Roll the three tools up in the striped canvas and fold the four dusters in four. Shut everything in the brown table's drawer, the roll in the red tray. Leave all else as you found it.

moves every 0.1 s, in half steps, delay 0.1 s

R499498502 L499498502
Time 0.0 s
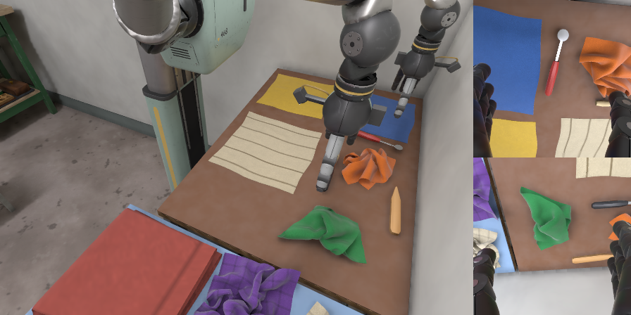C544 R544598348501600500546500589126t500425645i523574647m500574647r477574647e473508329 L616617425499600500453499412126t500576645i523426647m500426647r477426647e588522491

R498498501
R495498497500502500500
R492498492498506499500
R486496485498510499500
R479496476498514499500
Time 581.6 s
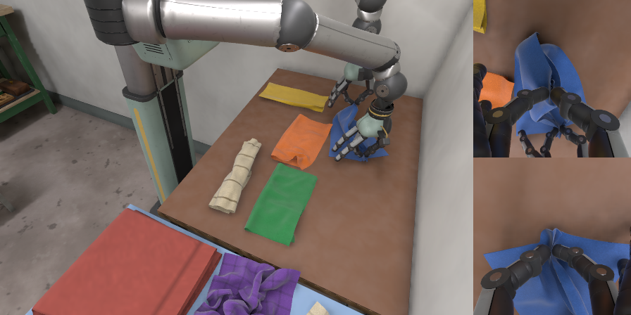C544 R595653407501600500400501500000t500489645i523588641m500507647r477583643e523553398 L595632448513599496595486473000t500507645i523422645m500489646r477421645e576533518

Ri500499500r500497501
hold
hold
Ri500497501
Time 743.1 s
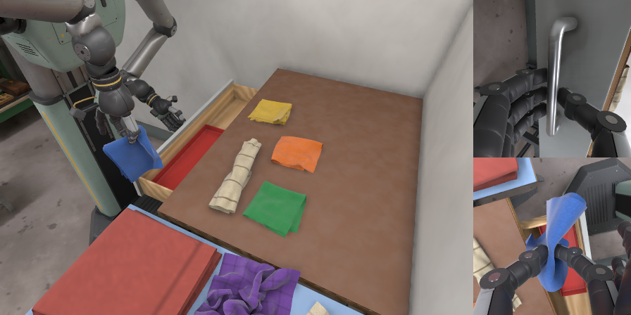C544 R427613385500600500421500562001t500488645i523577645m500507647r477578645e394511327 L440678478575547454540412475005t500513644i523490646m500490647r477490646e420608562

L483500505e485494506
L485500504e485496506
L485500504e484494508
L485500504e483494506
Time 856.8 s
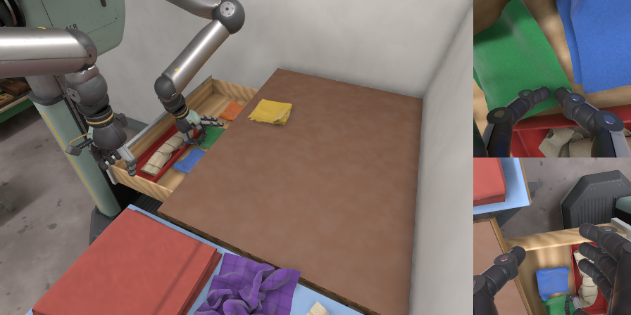C544 R419632378500600500416500554060t500461645i523538647m500538647r477538646e390531319 L457682458531594512425532442003t500511645i523398630m500490647r477397629e490571472

hold
Lt500502501
hold
L498500501t500504501m500498500
L496494499497500503500t500508501m500495500
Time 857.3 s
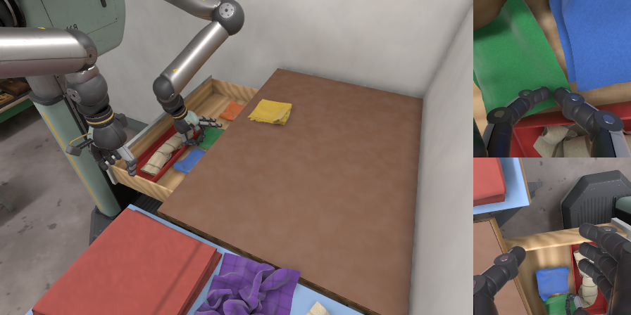C544 R419632378500600500416500554060t500461645i523538647m500538647r477538646e390531319 L456682458531595511425531442002t500510645i523398630m500490647r477397629e490572471

L495484497494500508500t500513500m500491500
L495474497492500510500t500518500m500489500
L496468499491500513500t500511500m500490500
L500464500490494511500t500505500m500494500
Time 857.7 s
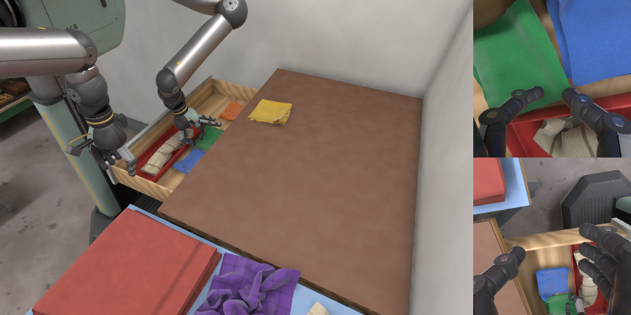C544 R419632378500600500416500554060t500461645i523538647m500538647r477538646e390531319 L455678457525597507423524441024t500523645i523398630m500481647r477397629e492569476

L505462503491486506500
L510460506491484504500t500499500
L515460509493484504500
L520462511493484506500
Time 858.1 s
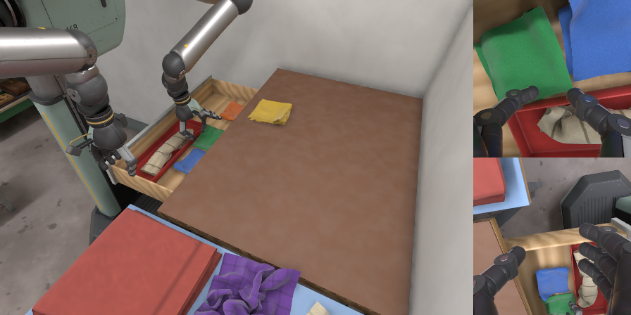C544 R419632378500600500416500554060t500461645i523538647m500538647r477538646e390531319 L457670457520598502428516432031t500526645i523398630m500477647r477397629e497561485

L524460514493486506500
L527460516493486504500
L529464517493486504500
L524470514495490503500
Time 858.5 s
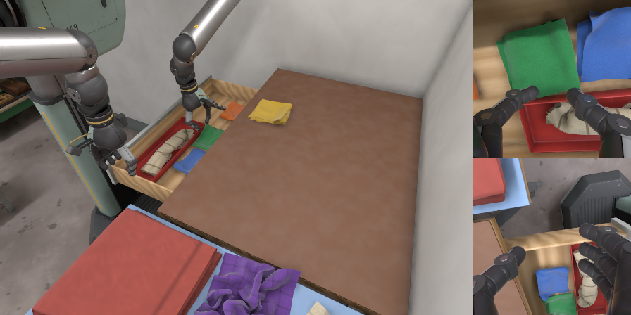C544 R419632378500600500416500554060t500461645i523538647m500538647r477538646e390531319 L463661460516599499436510424030t500525645i523398630m500477647r477397629e500553499

L517478510496492501500
L508490506498496501500
hold
hold
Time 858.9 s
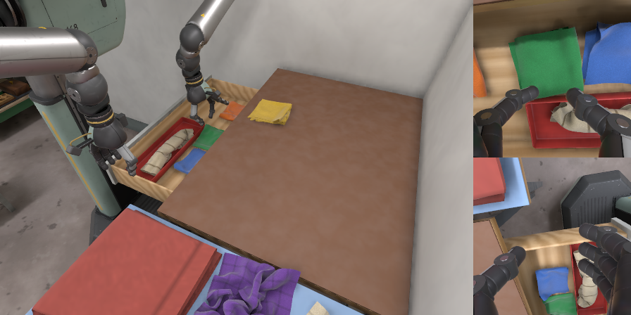C544 R419632378500600500416500554060t500461645i523538647m500538647r477538646e390531319 L466657462515599497439507421030t500525645i523398630m500477647r477397629e500549509

hold
L506486509501498502500t500503500m500496500
L517470518499496504500t500505500m500494500
L530456529500494506500t500505500
L543448536500494508500
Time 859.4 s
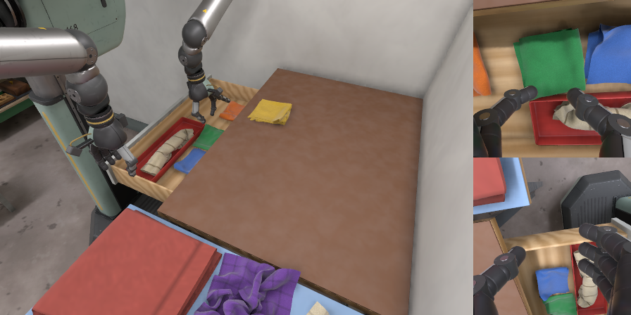C544 R419632378500600500416500554060t500461645i523538647m500538647r477538646e390531319 L468654464513599497440506420035t500527645i523398630m500475647r477397629e500546514

L549448537498492509500
L555454537498490509500e468464593
L561464536500492508500
L569472534502492506500
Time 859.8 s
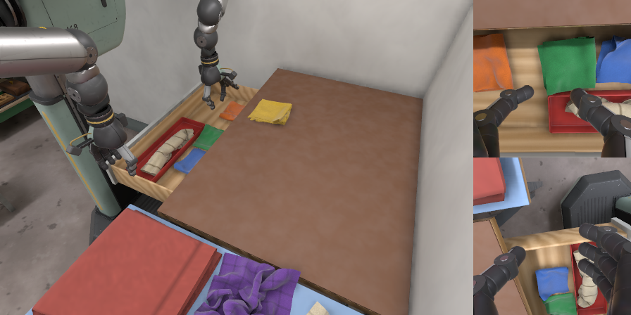C544 R419632378500600500416500554060t500461645i523538647m500538647r477538646e390531319 L479644472507600497445502417041t500530645i523398630m500471647r477397629e494538535

L570480531502494506500
L574484530503494503500
L577486526503494503500
L578486521503494503500
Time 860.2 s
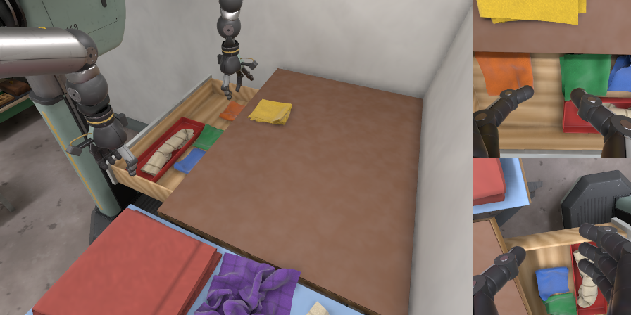C544 R419632378500600500416500554060t500461645i523538647m500538647r477538646e390531319 L494639479503600498449500414041t500530645i523398630m500471647r477397629e488536546

L577490519503494503500
L578492515502496501500e510488481
L579498509502496501500
L577506503
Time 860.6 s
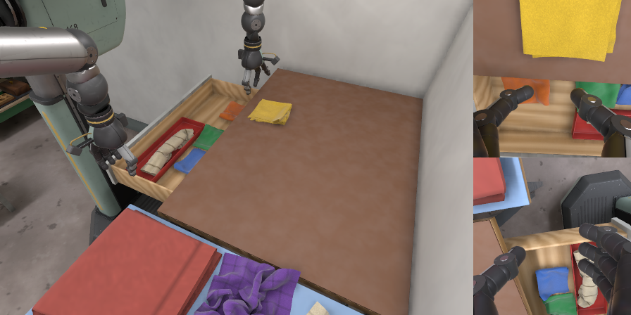C544 R419632378500600500416500554060t500461645i523538647m500538647r477538646e390531319 L512637483500600500453500412041t500530645i523398630m500471647r477397629e488534546

L576518497
L569526495
L552526495
L535520493
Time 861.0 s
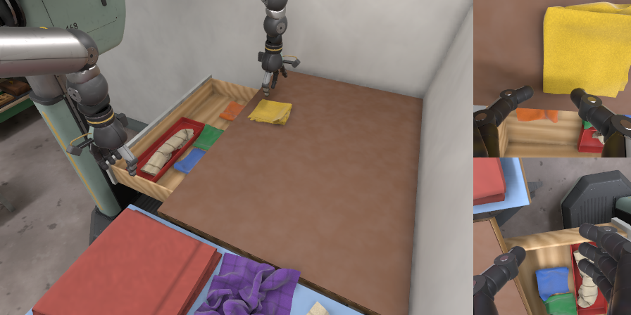C544 R419632378500600500416500554060t500461645i523538647m500538647r477538646e390531319 L529641483499600500454500411041t500530645i523398630m500471647r477397629e493535537

L517510495
hold
hold
hold
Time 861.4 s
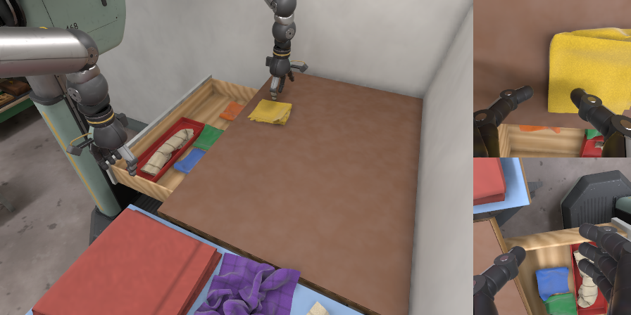C544 R419632378500600500416500554060t500461645i523538647m500538647r477538646e390530319 L534644482499600500453500411041t500530645i523398630m500471647r477397629e495537533

hold
hold
L496498499
hold
hold
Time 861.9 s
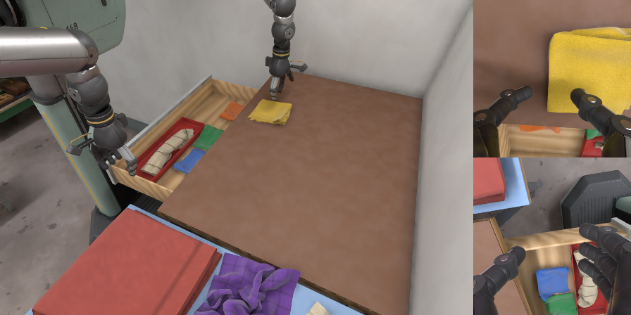C544 R419632378500600500416500554060t500461645i523538647m500538647r477538646e390531319 L534644482500600500454500411041t500530645i523398630m500471647r477397629e494537534

hold
L498504501
L500510500500498500500
L499516498
L501520498
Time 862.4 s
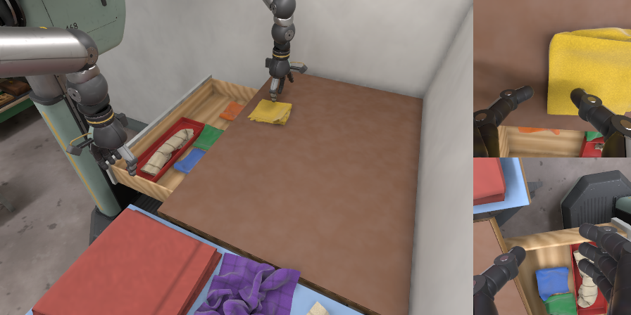C544 R419632378500600500416500554060t500461645i523538647m500538647r477538646e390531319 L534646482500600500454500411041t500530645i523398630m500471647r477397629e495537533

L502522499500498500500
L500522500
L499518498
L499512498498500501500
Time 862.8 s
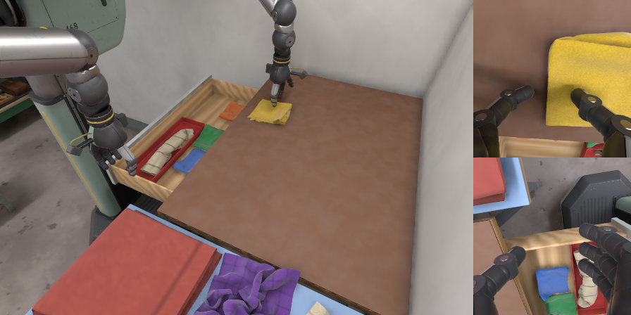C544 R419632378500600500416500554060t500461645i523538647m500538647r477538646e390531319 L535651482499600500455500411041t500530645i523398630m500471647r477397629e495540531

hold
L498500501
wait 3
L498498501
L498500501
L498502501
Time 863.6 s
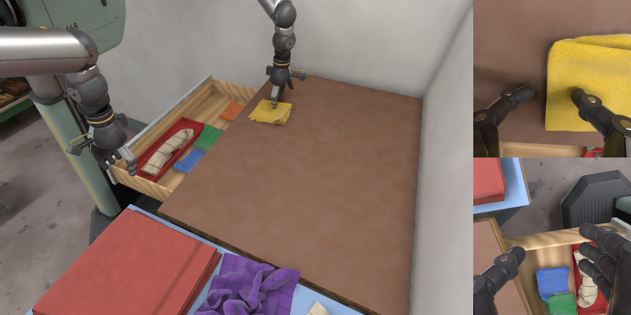C544 R419632378500600500416500554060t500461645i523538647m500538647r477538646e390531319 L535653481499600499455499411041t500530645i523398630m500471647r477397629e496541531

L498502501
L498502501
L498504501
L498502501t500501500
hold
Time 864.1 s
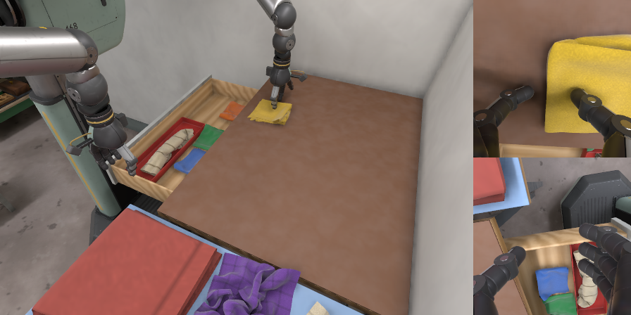C544 R419632378500600500416500554060t500461645i523538647m500538647r477538646e390530319 L535653481499600499455499411041t500530645i523398630m500471647r477397629e496542531

hold
L496502499t500497500m500504500
L495502495t500495500m500505500
L494502491m500505500
L491502490t500496500m500505500
L491502490t500496500m500505500
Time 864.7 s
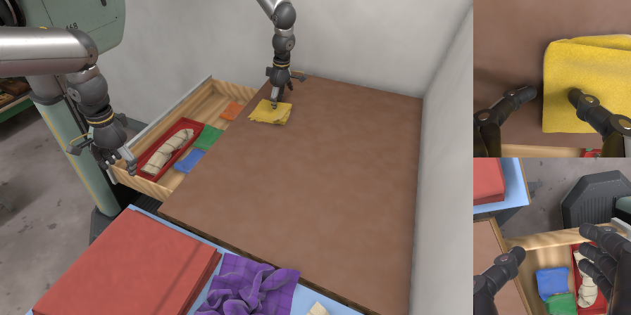C544 R419632378500600500416500554060t500461645i523538647m500538647r477538646e390531319 L535654480499600499455499411033t500526644i523398630m500475647r477397629e496542530

L491500490t500497501m500505500
L491500488t500497501m500505500
L491502488t500497501m500505500
L492502492t500497501m500505500
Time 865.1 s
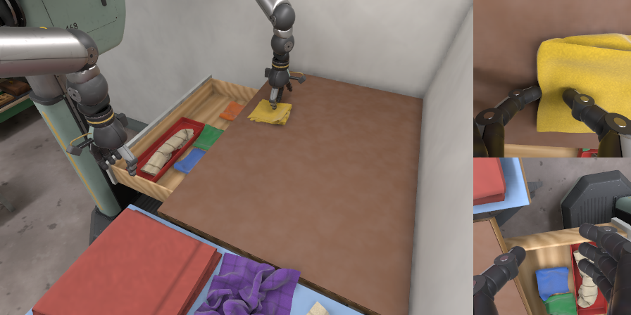C544 R419632378500600500416500554060t500461645i523538647m500538647r477538646e390531319 L534653478499600499455499411022t500520644i523398630m500481647r477397629e496542529

Lt500497501m500505500
L496502499t500497501m500505500
Lt500497501m500506500
Lt500496501m500506500
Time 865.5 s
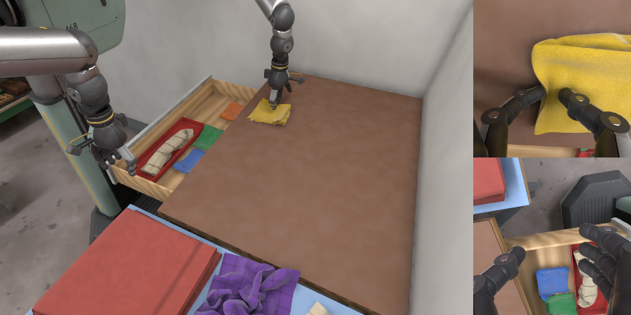C544 R419632378500600500416500554060t500461645i523538647m500538647r477538646e390531319 L533653477499600499455499411013t500515644i523398630m500485647r477397629e496542529

Lt500496500m500507499
Lt500495500m500507499
Lt500494500m500508499
Lt500499500
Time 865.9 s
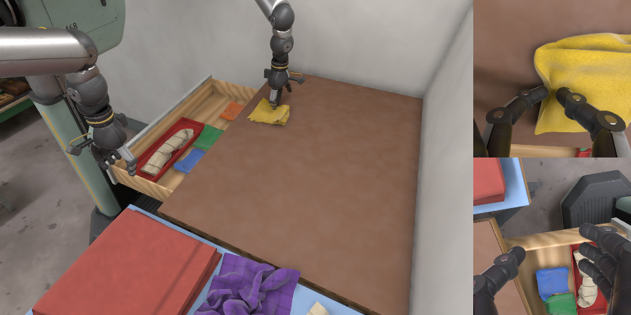C544 R419632378500600500416500554060t500461645i523538647m500538647r477538646e390531319 L533653477499600499455499411007t500513645i523398630m500488648r477397629e496542529

Lm500508499
L497504503t500495498m500510496r500501501
Lt500489495i500502502m500518491r500504504
Lt500483493i500505505m500524486r500506505
Lt500484493i500508507m500524487r500506505
